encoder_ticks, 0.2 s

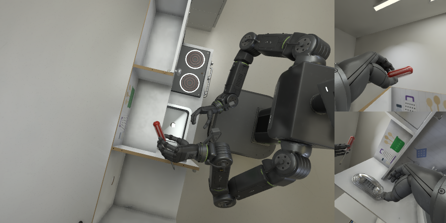R joints 28 24 -86 108 98 44 21, 379 128 152, 16 97 20, 98 -18 10, 39, tips 13 14 105, 18 65 105, 4 65 105, -11 65 102, -24 67 92. L joints 32 38 -11 141 -2 -71 77, 522 228 447, 90 -28 -33, -43 -53 -73, 18, tips 14 -23 104, 18 -53 105, 3 -55 105, -10 -48 102, -24 -51 92. Torso joints 542. Camera 516 221 1211, 2 -11 -99, -97 -23 1
2372,2321,1067,3274,3158,2548,2291,39,13,14,105,18,65,105,4,65,105,-11,65,102,-24,67,92,2408,2486,1922,3655,2029,1237,2921,18,14,-23,104,18,-53,105,3,-55,105,-10,-48,102,-24,-51,92,542

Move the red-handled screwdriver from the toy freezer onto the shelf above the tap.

2372,2322,1067,3275,3159,2548,2291,39,13,13,104,18,65,105,4,65,105,-11,65,102,-23,67,92,2431,2381,1790,3613,1915,1240,2923,4,14,-41,98,18,-43,102,4,-50,103,-10,-48,102,-23,-50,92,542
